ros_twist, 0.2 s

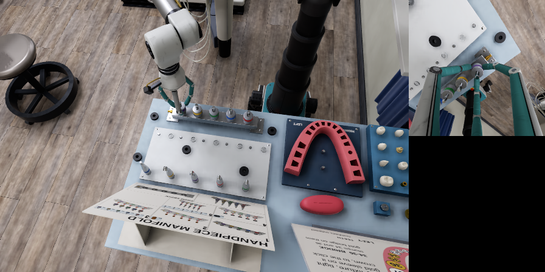R 426 -403 58, 0 0 -100, -94 -35 0, 32, tips 0 -22 199, 19 11 200, -20 11 199. Base. Camera 905 -146 868, -42 -17 -89, -22 97 -8

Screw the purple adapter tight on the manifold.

twist: {linear: {x: -0.001, y: 0.003, z: -0.003}, angular: {x: 0.00, y: 0.00, z: 0.00}}
gripper: {position: 0.026}
thumb: {thumb_x: 0.000, thumb_y: 0.020, thumb_z: 0.000}
index: {index_x: -0.013, index_y: -0.008, index_z: 0.000}
middle: {middle_x: -0.009, middle_y: 0.005, middle_z: 0.001}
cmd_vel: {linear: {x: 0.000, y: 0.000}, angular: {z: 0.00}}
